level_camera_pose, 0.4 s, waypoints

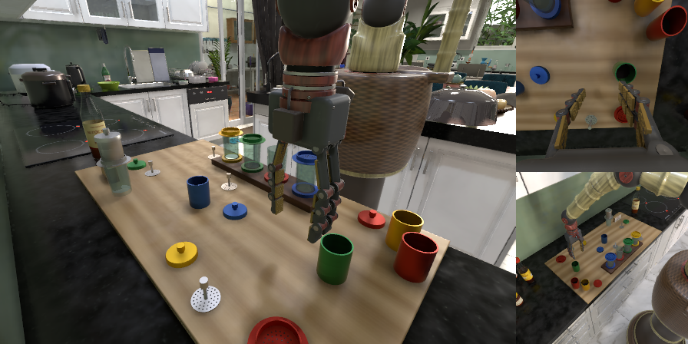R 62 222 318, 0 100 1, 70 1 -72, 70. Camera 341, 0 43 90, 100 -1 0
R516555330500600501570501428070

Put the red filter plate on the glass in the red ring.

R507567298500600500570500428070
